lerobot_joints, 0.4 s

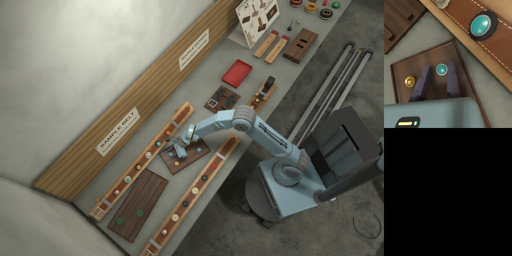R joints 42 45 11 96 87 27 46, 661 -298 23, 77 7 -63, 9 -100 0, 32. Torso joints 448. Base. Camera 639 283 1419, -9 -44 -89, -96 29 -5
{"j1.pos": 41.8, "j2.pos": 45.3, "j3.pos": 11.0, "j4.pos": 95.7, "j5.pos": 86.7, "j6.pos": 27.1, "j7.pos": 46.1, "grip.pos": 44, "t1.pos": 447.5, "forward.pos": 0.0, "left.pos": 0.0, "turn_left.pos": 0.0}

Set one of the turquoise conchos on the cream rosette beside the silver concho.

{"j1.pos": 41.8, "j2.pos": 45.5, "j3.pos": 11.1, "j4.pos": 95.8, "j5.pos": 87.6, "j6.pos": 27.0, "j7.pos": 45.1, "grip.pos": 0, "t1.pos": 447.5, "forward.pos": 0.0, "left.pos": 0.0, "turn_left.pos": 0.0}
